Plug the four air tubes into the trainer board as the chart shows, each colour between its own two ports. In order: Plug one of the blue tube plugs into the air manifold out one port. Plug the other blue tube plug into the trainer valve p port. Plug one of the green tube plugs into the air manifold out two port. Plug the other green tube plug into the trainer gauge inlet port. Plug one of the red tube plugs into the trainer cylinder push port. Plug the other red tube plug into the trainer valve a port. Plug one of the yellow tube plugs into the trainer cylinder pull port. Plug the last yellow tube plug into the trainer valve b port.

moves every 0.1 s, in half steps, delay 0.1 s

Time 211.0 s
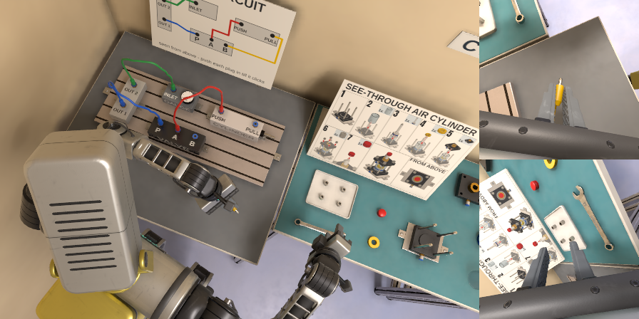C573 R582762283538570561449570451033e532773205 L514781300548586484425532442012e426753340

L578470549546526510500
L560470562546526510500
L542470575544526511500
L523472586545524513500
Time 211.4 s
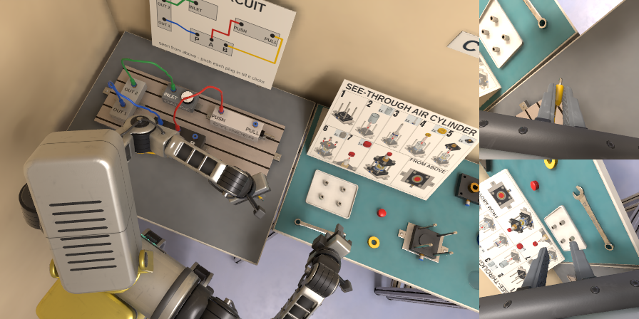C573 R582762283538570561449571451033e532773205 L530775308541591504415540467012e446737339

L506476596544524516500
L491478606544524516500
L477480614543524518500
L469486616545524520500
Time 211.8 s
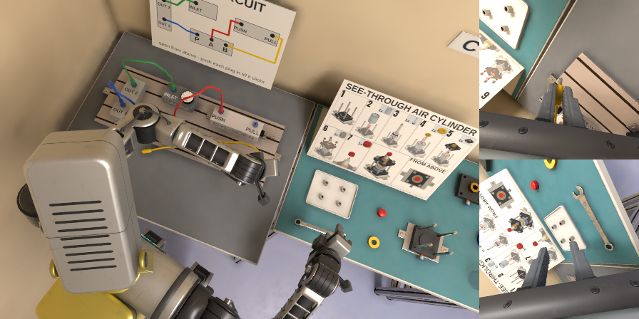C573 R582762283538570561449571451033e532773205 L533769331533589531406535500012e449725342

L466494615545524520500e469478526
L471506612543522521500
L479516606541520522500
L492518581534516517500
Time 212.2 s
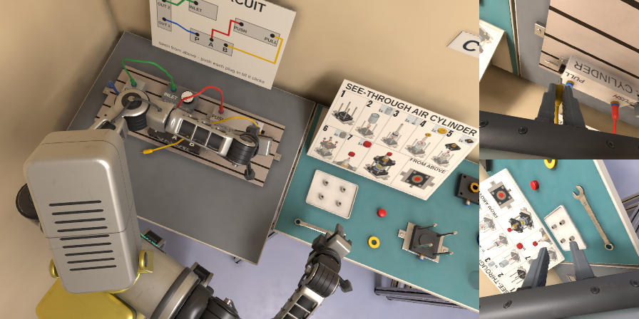C573 R582762283538570561449571451033e532773205 L527767356528580553405516526012e443719348

L503516552523510512500
L505510525511506507500
L501504506504502502500
hold
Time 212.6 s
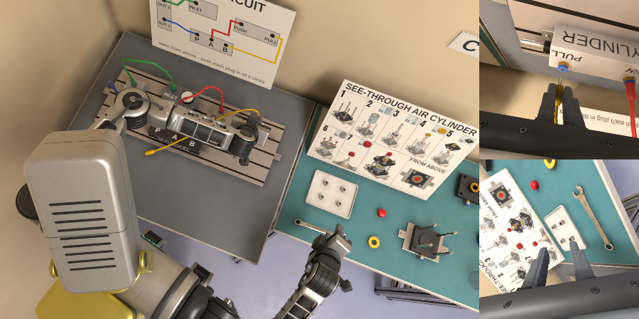C573 R582762283538570561449570451033e532773205 L526771368525572565407500536012e443719348

hold
hold
hold
L500502500
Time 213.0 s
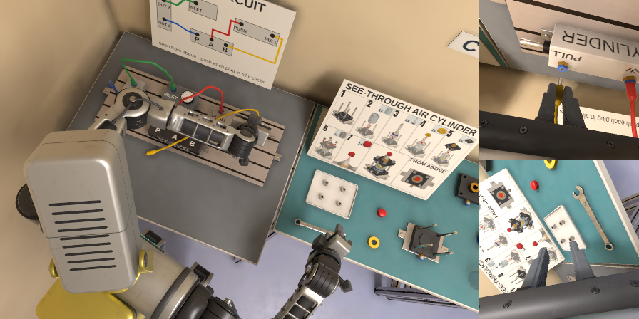C573 R582762283538570561449571451033e532773205 L526771368525572565407500536012e443719348

hold
hold
hold
hold
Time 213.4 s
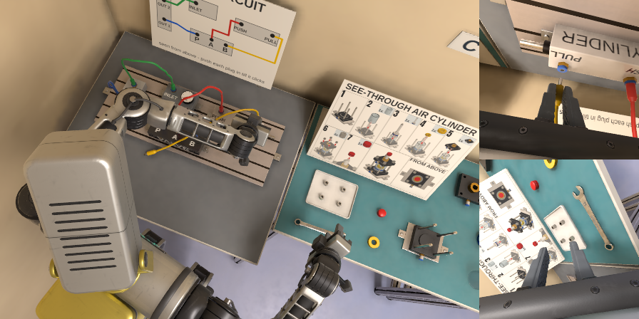C573 R582762283538570561449571451033e532773205 L526771368525572565407500536012e443719348

hold
hold
L499506498498500501500
L499512498
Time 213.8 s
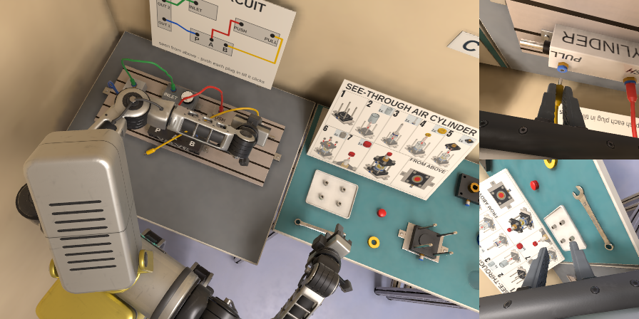C573 R582762283538570561449571451033e532773205 L526771368525572565407500536012e443719348

L501514497498500501500
L500510500
L500510500
L500512500
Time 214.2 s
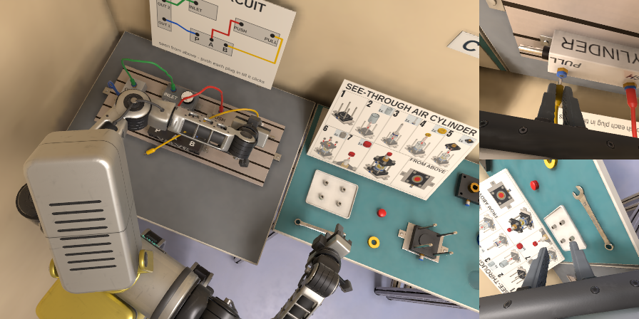C573 R582762283538570561449571451033e532773205 L526774368525573564407500536012e443720347

L500514500
L500516500
L500522500
L499528498
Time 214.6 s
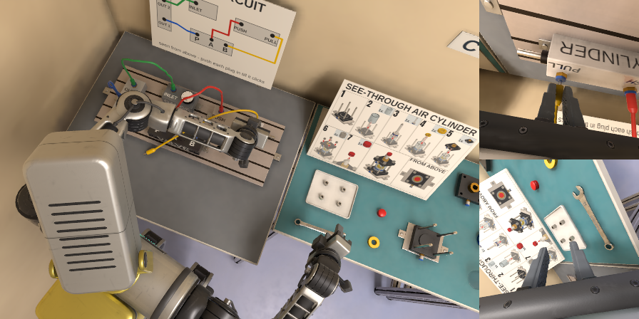C573 R582762282538570561449571451033e532772205 L526776368525572564407500536012e443721347

L499530498
L499536498
L499530498
hold
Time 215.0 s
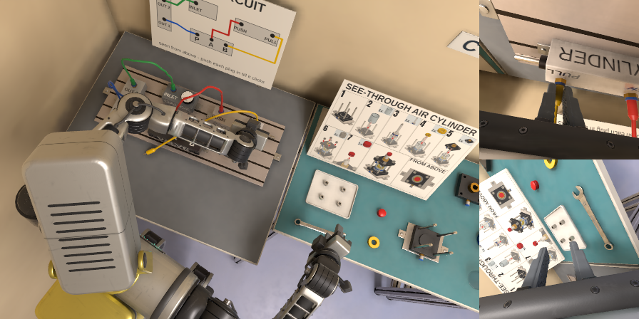C573 R581762282538570561449571451033e532772205 L526778368525571566407500536012e444722346

L500518500
L500508500
L500502500
L501498502
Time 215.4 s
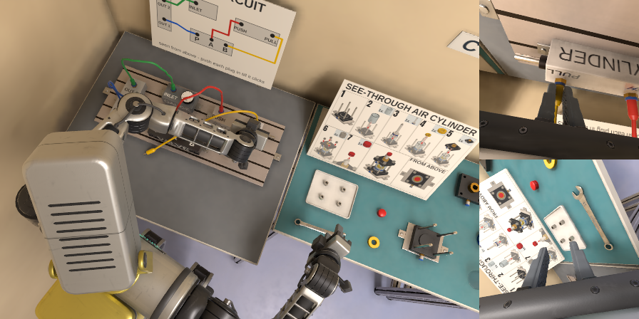C573 R582762282538570561449571451033e532773205 L526778368525571566407500535012e444722346

hold
L500496500
hold
hold
L500496500500500500521
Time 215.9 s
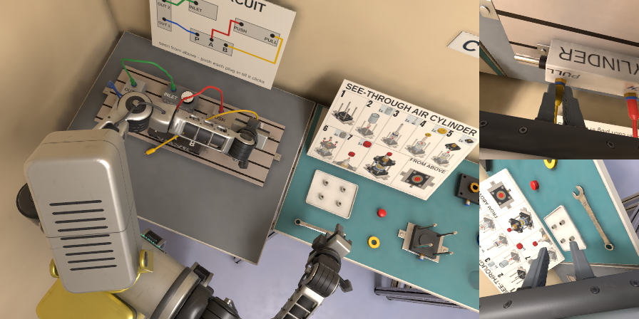C573 R582762283538570561449570451033e532773205 L526778368524573564407500536012e443722347

hold
hold
L500502500
L498500497
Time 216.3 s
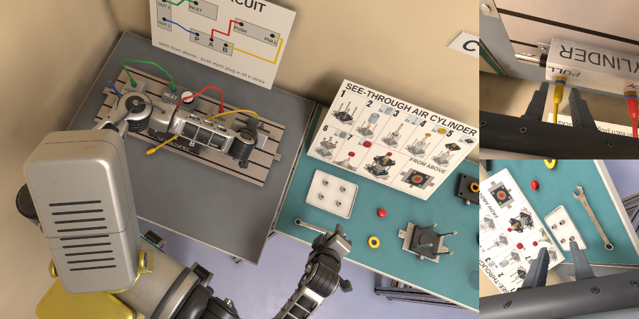C573 R582762283538570561449571451033e532772205 L526777368525573564407500536033e443722347

L492482479
L485460463
L479454457504508502500
L471456459506516506500
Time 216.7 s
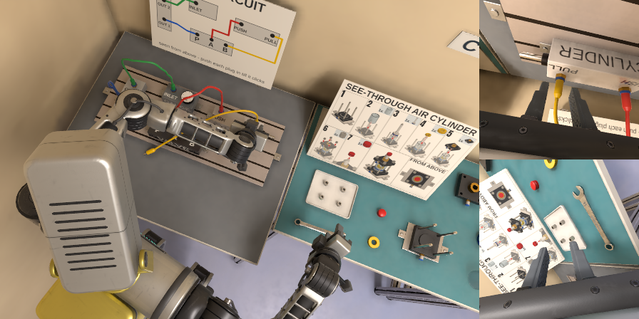C573 R582762283538570561449571451033e532773205 L524773364525573564407500536033e443719348

L443456455503524512500
L415454451502530520500e432468534
Re500500500 L392466455496530525500e420468534
L381482464492528530500e412470532
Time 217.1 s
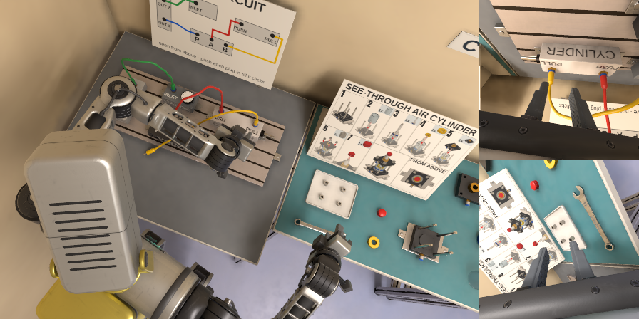C573 R582762283538570561449571451033e531772204 L515764355529573562413493549033e433712353

L374496472486528536500
L373502478480528537500
L377512480475526540500
L385518482472524542500
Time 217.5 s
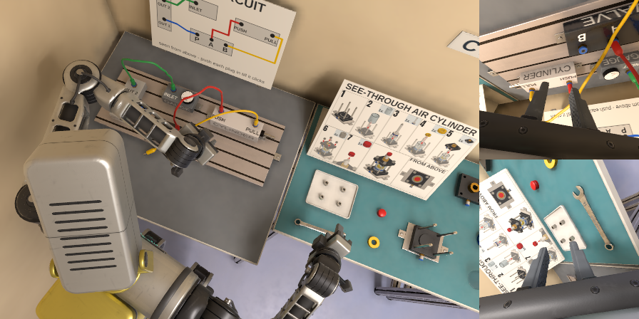C573 R582762283538570561449571451033e532772205 L486761347523584549432478570033e413707358

L398522484469522542500
L409524484465522539500
L424528485464520538500
L435530485462518539500
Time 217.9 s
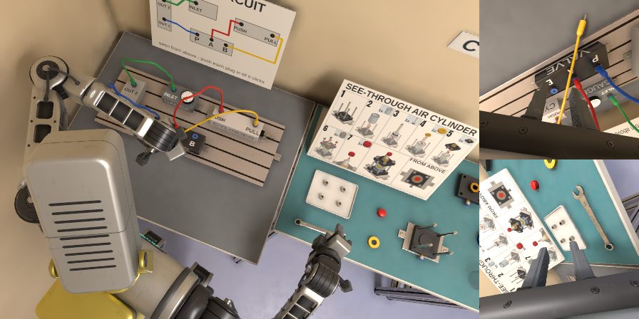C573 R582762283538570561449571451033e532772205 L463765343503597526452478585033e396705358

L447530485462518539500
L458530488462516534500
L472526491470512527500
L483518494479508519500
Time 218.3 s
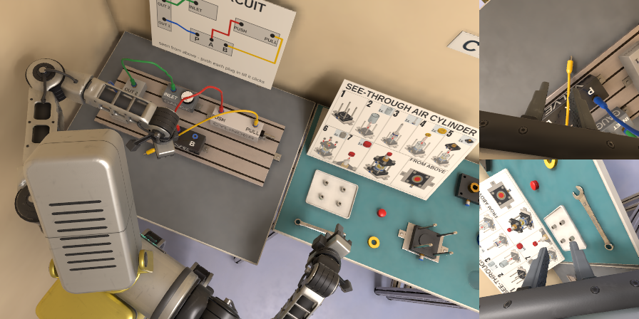C573 R582762283538570561449571451033e532772205 L451771340478597499469493595033e394709358

hold
hold
L500500500500500500500
hold
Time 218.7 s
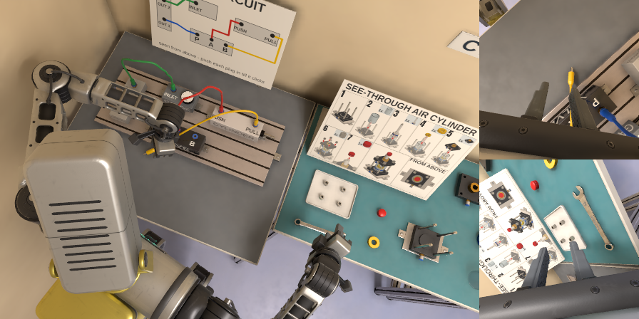C573 R582762283538570561449571451033e532772205 L449774339469595491472500596033e396710358

L499504503501500502497
L493524511505494504500
L485546518510488508500
L478562522514482512500
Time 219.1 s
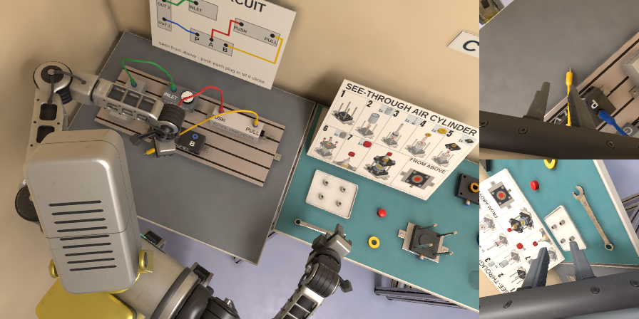C573 R582762282538570561449571451033e532772205 L448777341467594492470497595030e397711358

L476566522517480518500
L476560514516482516500
L477550509513486511500
L483534503
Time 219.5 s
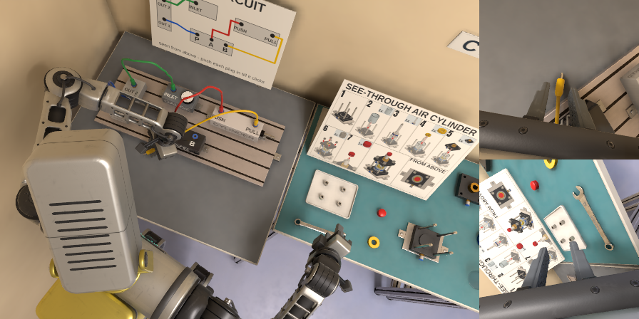C573 R582762283538570561449570451033e532772205 L444789344458591497459484590030e399717358

L491518501503498501500e500500500
L497508499
hold
L500500500
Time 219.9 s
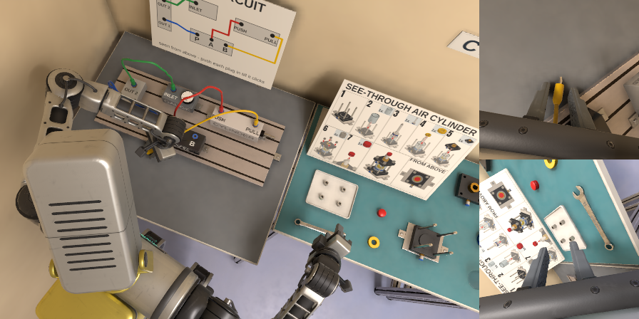C573 R582762283538570561449571451033e532772205 L441794345456590499457480588030e399718358

L500498500500500500470
hold
L500500500
hold
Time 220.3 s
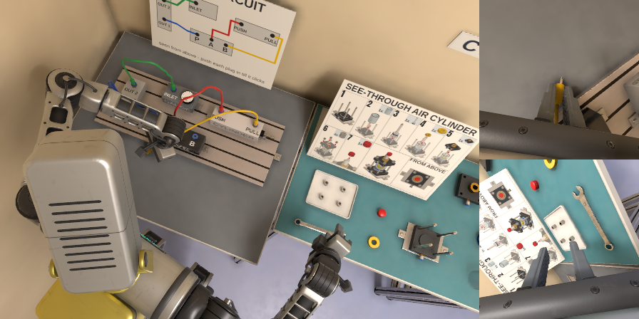C573 R582762283538570561449571451033e532772205 L441794345456590499457480588012e399718358

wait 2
L504484500506500494500
L512466497515500486500
L528452493526498477500
L545450490533496469500
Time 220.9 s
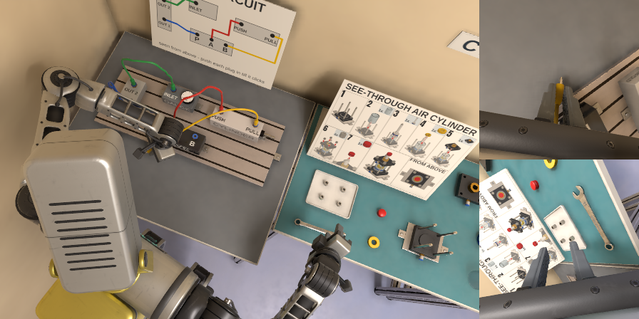C573 R582762283538570561449571451033e532772205 L443789344462592506455476586012e398716358

L566452489537494464500
L581456487538494461500
L593462484538492461500
L601464486535492461500
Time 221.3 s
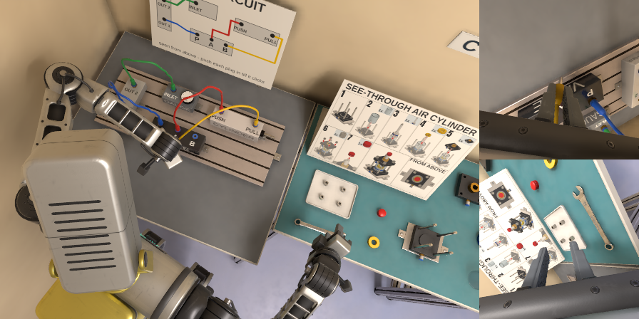C573 R582762283538570561449571451033e532772205 L458779342487594531444467576012e402712359

L604468492531492458500
L599472499530490457500
L582478512526488454500
L557482529521486453500
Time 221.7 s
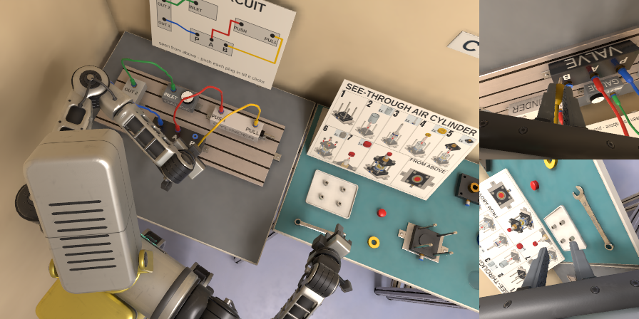C573 R582762283538570561449570451033e532772205 L480772341512584553428471563012e418712357

L509490555512482453500
L470500571502480457500
L461512563493482469500
L472518542490486483500
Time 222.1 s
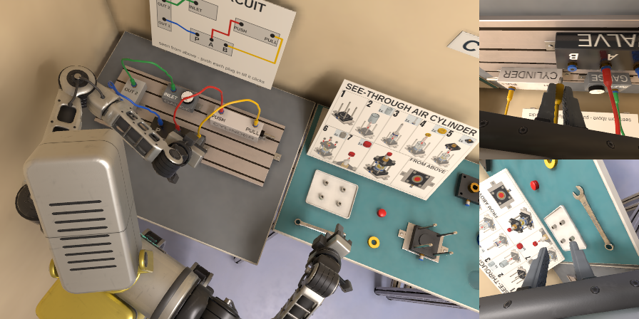C573 R582762283538570561449571451033e532772205 L480771353530573561414493550012e409715358

L488514519491492493500
L496506505496498498500
hold
hold
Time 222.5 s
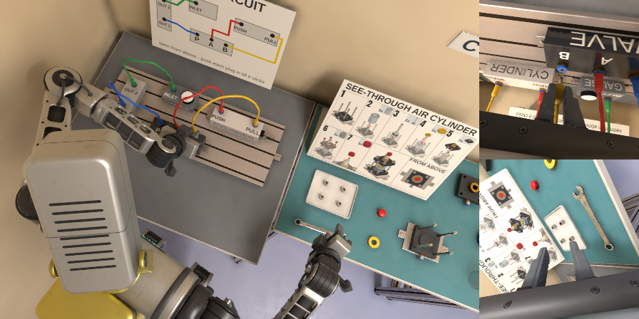C573 R582762283538570561449571451033e532772205 L478773356531574559411500546012e399716358

L500506500498500501500
L502512499495500503500
L502514499
L502510499497500499500
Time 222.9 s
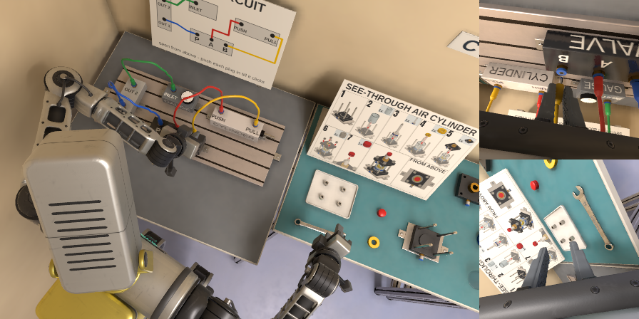C573 R582762283538570561449571451033e532772205 L478775356531576558411500546012e399717358

L500510500
L498512501
L499514498
L499516498
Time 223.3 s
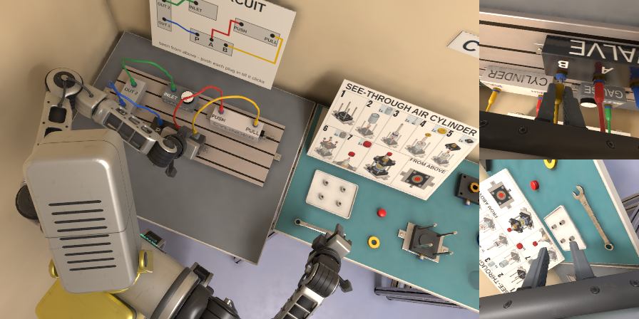C573 R582762283538570561449571451033e532772205 L478777356531576557411501547012e399718358

L499522498
L499526498
L499530498
L499536498
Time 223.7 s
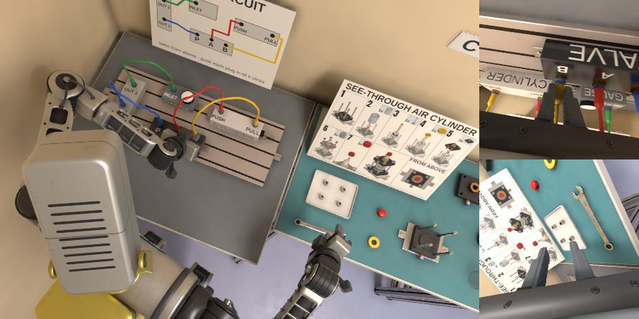C573 R582762282538570561449571451033e532772205 L478780356531575558411501546012e400719358

L499530498
hold
L498520501
L498508501
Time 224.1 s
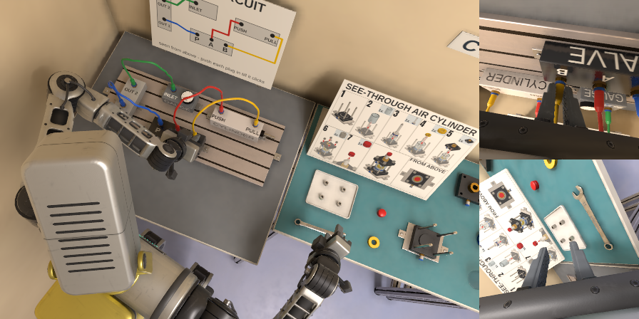C573 R581762282538570561449571451033e532772205 L478780356532574559411501546012e400720358

L501502502
L501498502
hold
hold
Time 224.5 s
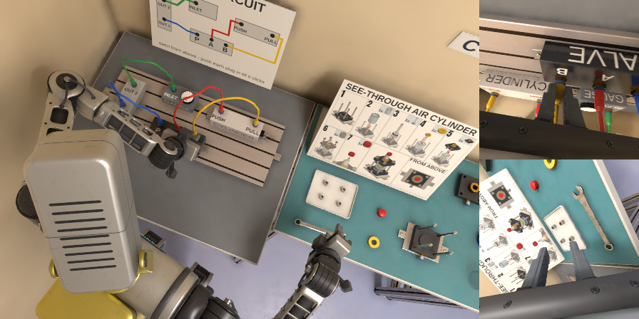C573 R582762283538570561449570451033e532773205 L478780356531576557411501547012e400720358

hold
L500498500500500500521
hold
hold
hold
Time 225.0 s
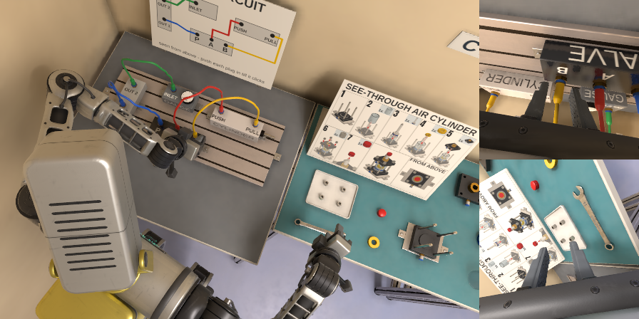C573 R582762283538570561449571451033e532772205 L478780356531576557411501546033e400719358

L498498497
L490478483
L482458466
L488450461497496499500
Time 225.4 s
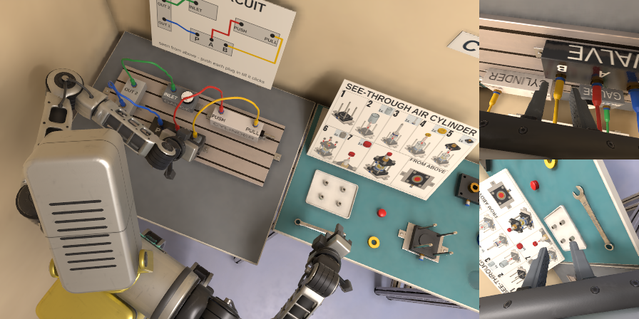C573 R582762283538570561449571451033e532772205 L477776354531576557411501547033e399719358

L501450458492494495500
L519458430482496490500
L535470402470498485500
L551492386461502481500
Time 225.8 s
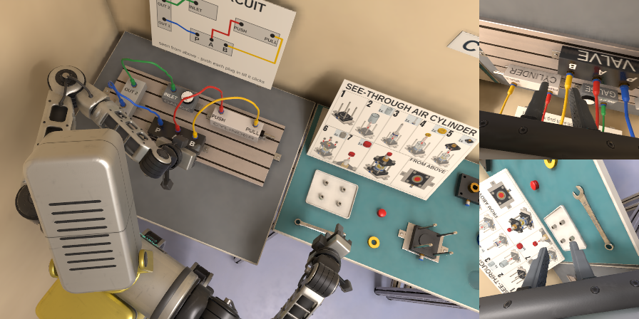C573 R582762283538570561449571451033e532772205 L478767340534580550411511544033e403716358

L560512385457502479500
L563524391454500478500
L564524399452498477500
L561520408449496477500
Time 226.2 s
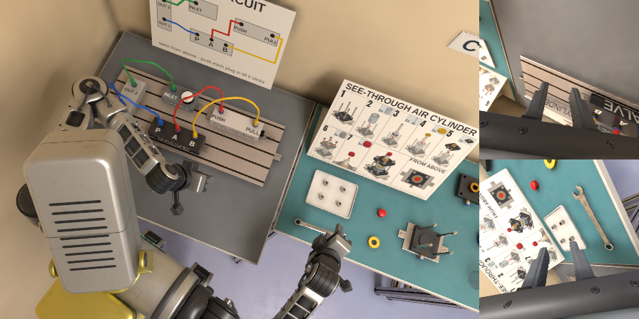C573 R582762283538570561449570451033e532772205 L489768319545585527414534537033e415723357

L558518414450494479500
L556516422451490480500
L555512432451486480500
L550512443452484482500
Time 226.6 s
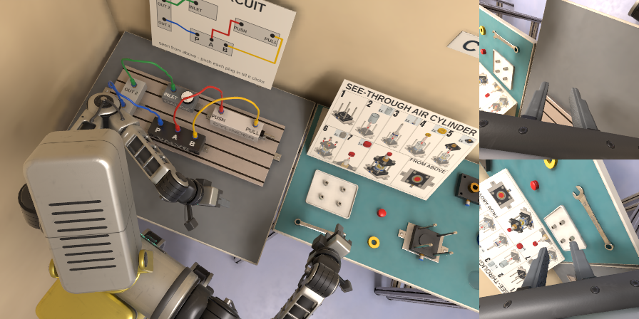C573 R582762283538570561449570451033e532772205 L504772298559580495420559512033e420736352

L547512449453480484500
L544516457452478486500
L541518464453476488500
L536522474454474490500
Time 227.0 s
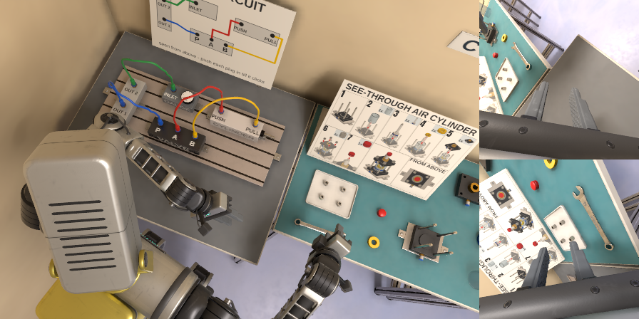C573 R582762283538570561449571451033e532772205 L514775288570568478428566477033e420750344

L532526479455472492500
L526534485457470495500
L522538489460470498500
L514534492468474501500e482540457
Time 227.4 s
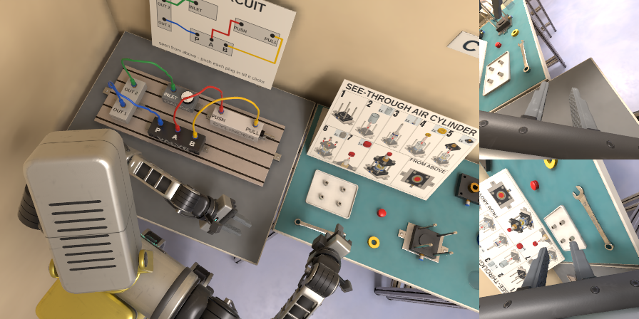C573 R582762283538570561449570451033e532772205 L520780284577558473438558446033e416763334

L507526496479482501500
L502514499488490500500
hold
L500500500
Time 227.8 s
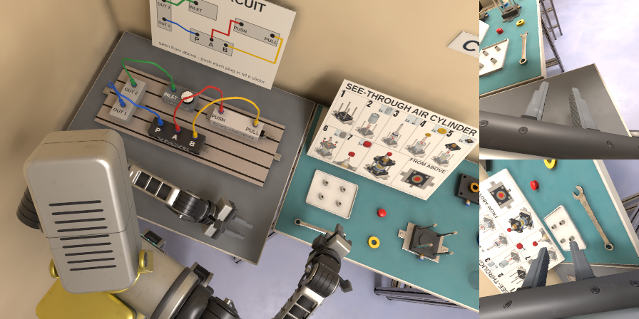C573 R582762283538570561449570451033e532773205 L522786283581553475447546428033e413769327

hold
hold
hold
hold
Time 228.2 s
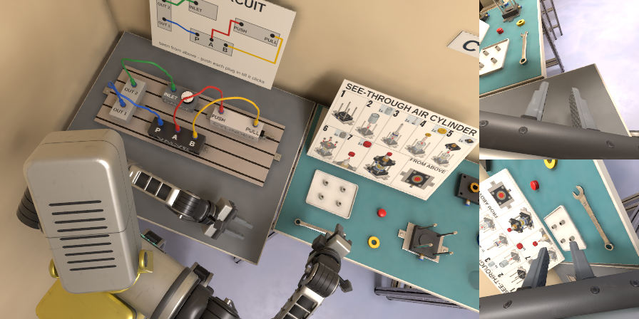C573 R582762283538570561449571451033e532772205 L522786283581553475447546428033e413769327

hold
hold
hold
hold
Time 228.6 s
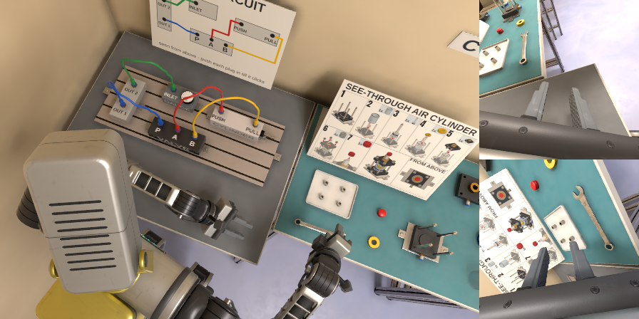C573 R582762283538570561449571451033e532772205 L522786283581553475447546428033e413769327

done
